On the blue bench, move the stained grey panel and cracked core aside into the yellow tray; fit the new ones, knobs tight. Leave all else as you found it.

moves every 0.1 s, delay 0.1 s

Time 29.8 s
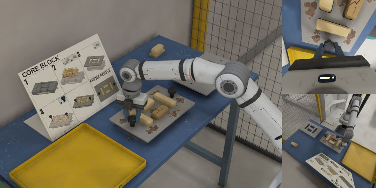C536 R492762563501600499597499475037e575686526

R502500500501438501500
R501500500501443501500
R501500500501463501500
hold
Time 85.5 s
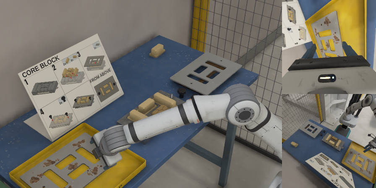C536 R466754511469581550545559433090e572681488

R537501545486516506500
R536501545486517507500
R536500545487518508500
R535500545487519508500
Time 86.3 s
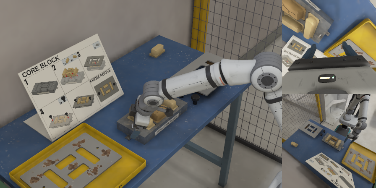C536 R496755550470590533489531405090e594666507

R534499547490522511500
R535499546492523511500
R535500546492523512500
R533500544493522512500
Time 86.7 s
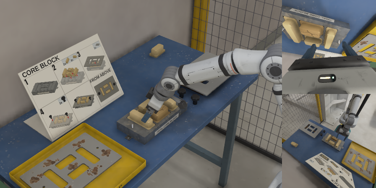C536 R510754570466589530454512412090e604662513

R525507535495518509500
R516515522497512506500
R507513510
R503504503
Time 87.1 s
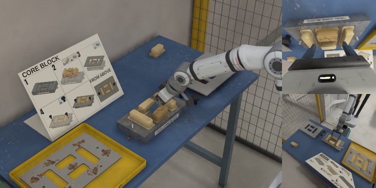C536 R519758583462587532435499424090e608662518

hold
R500500500
R500502500
R500507500
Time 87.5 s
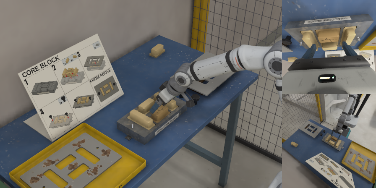C536 R519759583462587532435499424090e608662518

R500513500500501500500
R499516500
R499515500
R500514499
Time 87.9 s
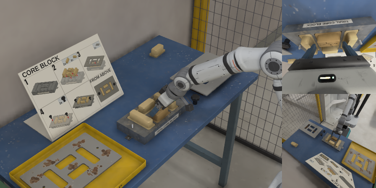C536 R519764583462587532434499425090e606663519

R501514500
R500509500
hold
hold
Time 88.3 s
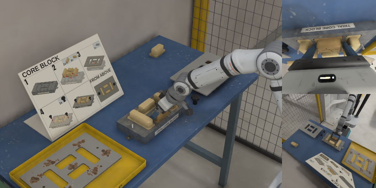C536 R519769583462587532434499425090e604664521

hold
R501499500500500500460
R501499500500500500460
R500500500500500500460
R500500500500500500460
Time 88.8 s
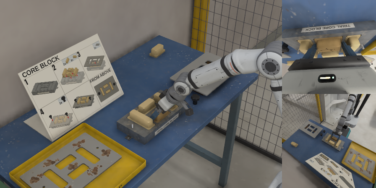C536 R519769583462587532434499425081e604664521

R500500499500500500460
R500500499500500500490
R500496500500500500490
R500488500500500500490
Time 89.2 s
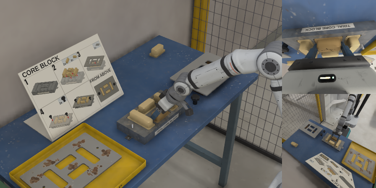C536 R519769583462587532434499425075e604664521

R500476500
R500466500
R496465492
R488473477499499499500
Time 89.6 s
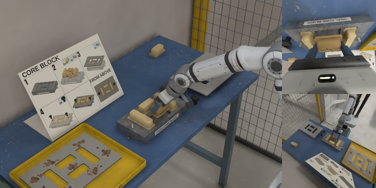C536 R519758583462587532434499425075e608662518

R479485462498499499500
R475495455498499498500
R474500452498499498500
R473501450
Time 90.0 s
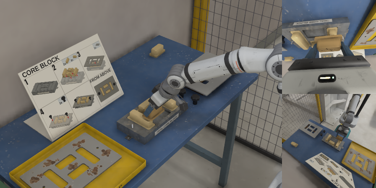C536 R511753567464588530435500424075e608661512

R473501450499499500500
R473501451
R473502452
R473501451500500500500
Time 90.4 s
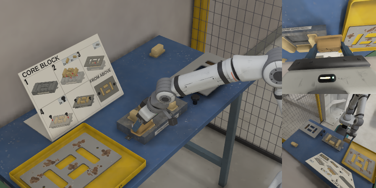C536 R500753546465589529435499424075e603662507

R474501451501500500500
R473500452501500501500
R474506454501500502500
R477513458501501503500
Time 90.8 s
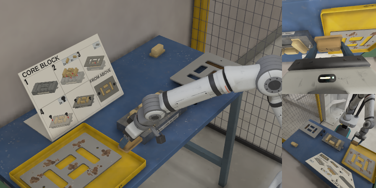C536 R488754525464588531435500424075e596664500

R483524469
R491535484501500501500
R497537495
R500531499
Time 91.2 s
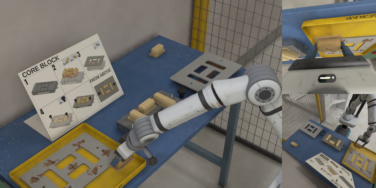C536 R483764514463587533434500425075e587669495

R500521500
R500515500
R501509500
R501503500
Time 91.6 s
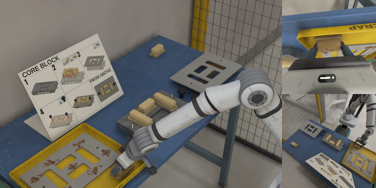C536 R483775514463587533434500425075e583672495

hold
hold
R500500500500500500516
hold
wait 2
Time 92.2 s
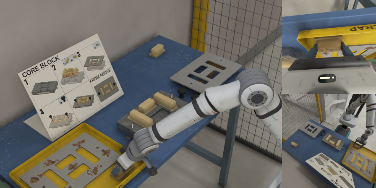C536 R483775514462587533434500425078e583672495

hold
hold
R500498500
R500488500
R500475500
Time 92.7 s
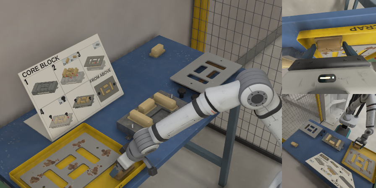C536 R483775514462587533434500425091e583672495

R500462500
R501455501
R500451501
R501452500
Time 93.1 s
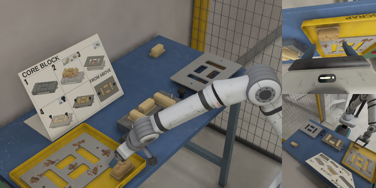C536 R483763514462587533434500425091e589668495

R500460500
R500469500
R500483500
R500494500
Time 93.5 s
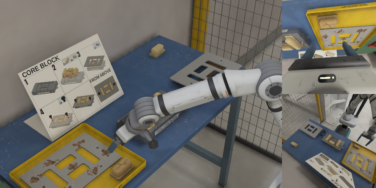C536 R483744514462587532434500424091e594665495

hold
hold
B500500499
B500500493
B500500481
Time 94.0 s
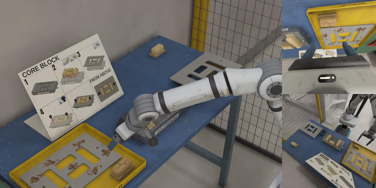C536 R483742514462587532434500425091e594665495

R500499501 B500500464
B500500446
R501500502 B499500431
R501500501500501500500 B500499417
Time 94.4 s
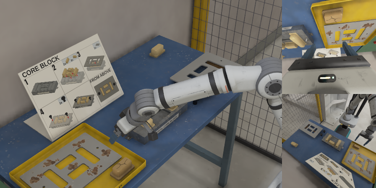C536 R484742524464587535430500428091e595665498

B499498406
R500500501 B499498396
R501500501 B499496391
B500494391
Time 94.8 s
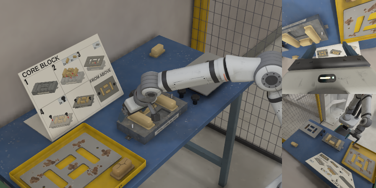C536 R493742553471587541418500443091e597665508

B500493391
B499492398
B500490410
B501488423
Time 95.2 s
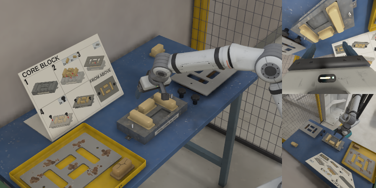C536 R508742581480587545409500459091e602665518

R500500500 B502487438
R499500498 B502486455
B504485472
R499500499 B510485483
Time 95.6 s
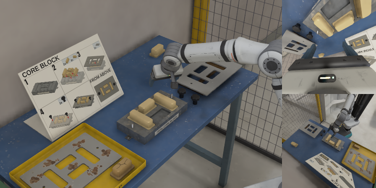C536 R523742601487587548404500473091e606665524

B519484491
R499501502 B528486504
R497501499500499500500 B536487513
B542488517
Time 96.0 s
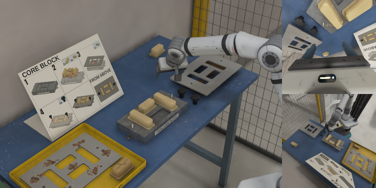C536 R529742615489587549402500479091e607665533

B547488518
B550489518
B551490519
B550490519
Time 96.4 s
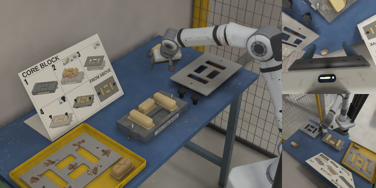C536 R523742633489587549402500478091e602665551

B546491519
B541491519
B535492519
B527492519
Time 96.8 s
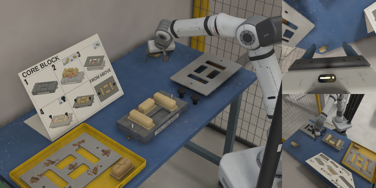C536 R519742650489587549402500478091e597665568

B517492519
hold
hold
hold
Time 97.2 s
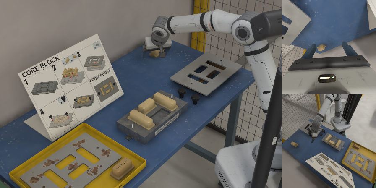C536 R516742656489587548403500478091e595665574

hold
hold
R501499499
hold
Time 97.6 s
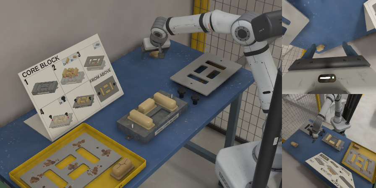C536 R514742654488587548403500476091e594665574

hold
hold
R502502512498497500505 B500500500
R504505526497494499500
R506508539496491499500
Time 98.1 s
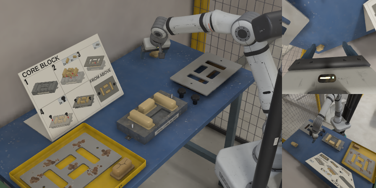C536 R514742655487587547403500474091e594665575

R506509548495489500500
R506509552496487502500
R506509552498486503500
R506509552500485503500
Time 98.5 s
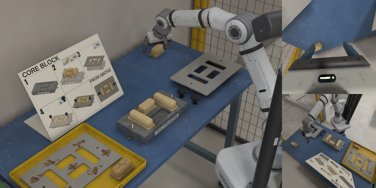C536 R516746674480590539409497460096e592671587

R506509553502485504500
R506508553504484505500
R506508553506484506500
R506508553508484506500
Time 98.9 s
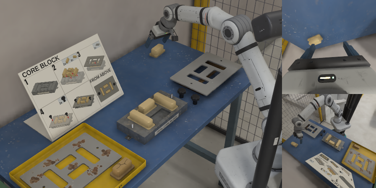C536 R518750697467588534420493440096e592681603

R505509552510485506500
R505513548511486506500
R504520541511488505500
R503525527508492503500
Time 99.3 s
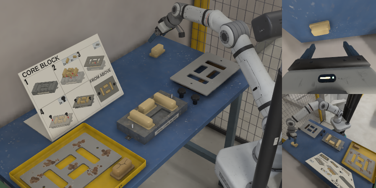C536 R520754718451580535436495423096e594695618

R500526512504497502500
R500516503502499501500
hold
R500500499
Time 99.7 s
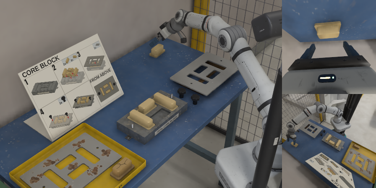C536 R520764726446576537442498418096e594702623

hold
hold
hold
R500508500
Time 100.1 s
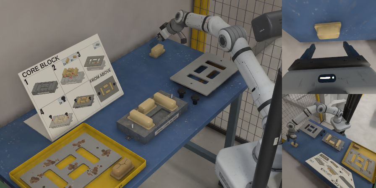C536 R520764726446576537442499418096e594702623

R499517500499501501500
R499520499
R500518499
R500517499
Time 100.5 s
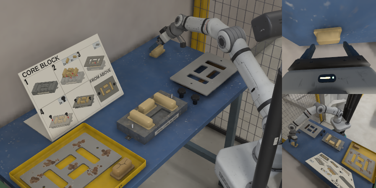C536 R520770726446575537442497419096e594703624

R500517500
R500510500
hold
hold
